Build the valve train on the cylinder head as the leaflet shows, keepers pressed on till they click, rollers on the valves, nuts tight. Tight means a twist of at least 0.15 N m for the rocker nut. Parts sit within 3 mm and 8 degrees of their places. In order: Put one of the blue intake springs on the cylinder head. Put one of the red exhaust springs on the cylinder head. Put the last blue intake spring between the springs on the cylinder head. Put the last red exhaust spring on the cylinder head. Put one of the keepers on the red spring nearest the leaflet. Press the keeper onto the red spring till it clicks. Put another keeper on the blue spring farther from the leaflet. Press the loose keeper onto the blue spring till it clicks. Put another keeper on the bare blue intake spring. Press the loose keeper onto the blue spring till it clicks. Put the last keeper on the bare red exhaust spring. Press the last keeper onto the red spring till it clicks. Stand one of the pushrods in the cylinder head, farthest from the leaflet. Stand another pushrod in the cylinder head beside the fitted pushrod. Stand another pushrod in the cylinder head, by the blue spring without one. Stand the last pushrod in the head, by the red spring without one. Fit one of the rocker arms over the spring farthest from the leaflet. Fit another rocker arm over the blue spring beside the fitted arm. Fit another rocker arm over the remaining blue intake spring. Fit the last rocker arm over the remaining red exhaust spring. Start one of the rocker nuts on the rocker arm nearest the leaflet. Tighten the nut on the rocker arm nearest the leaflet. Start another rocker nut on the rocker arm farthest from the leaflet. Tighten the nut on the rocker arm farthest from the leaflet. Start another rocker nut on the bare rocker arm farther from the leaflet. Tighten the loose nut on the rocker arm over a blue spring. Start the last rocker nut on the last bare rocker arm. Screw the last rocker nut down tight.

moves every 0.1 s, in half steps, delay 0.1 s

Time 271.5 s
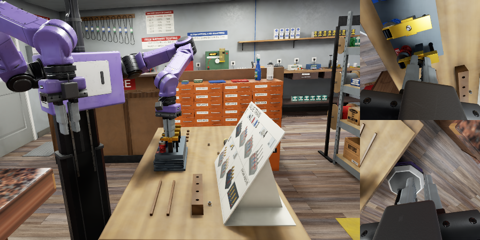C514 R431543405500600500431500428018e363465447 L488580503500600500587500451019e509492577

hold
L500500500500492500500
L500500500500456500500
L500500500499412498500e495484496
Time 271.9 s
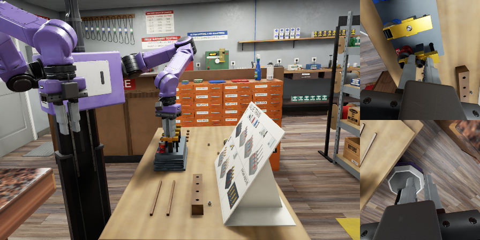C514 R431543405500600500431500428018e363465447 L488580503500600500588500453017e509491577

L499500498500378500500
L500500500500364500500
L500498500500362500500
L500498500500362500500e485464486
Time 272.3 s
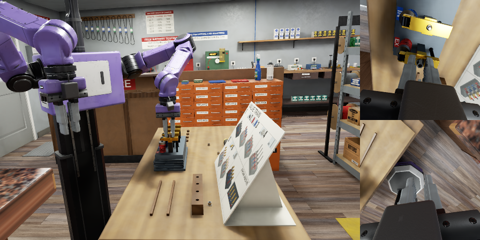C514 R431543405500600500431500428018e363465447 L488580503500600500599500517017e507486575

L500498500500360500500
L500500500500360500500
L500500500502360499500e478460479
L500500500502360499500
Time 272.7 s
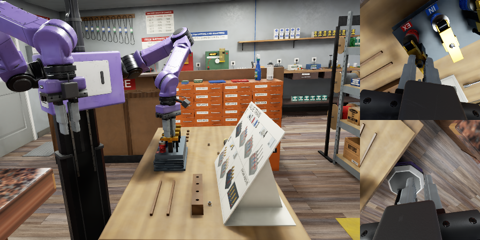C514 R431543405500600500431500428018e363465447 L488580503500600500556500583017e504480572

L500498500500360500500
L500498500500360500500
L500498500500362500500e464454472
L500500500500360500500
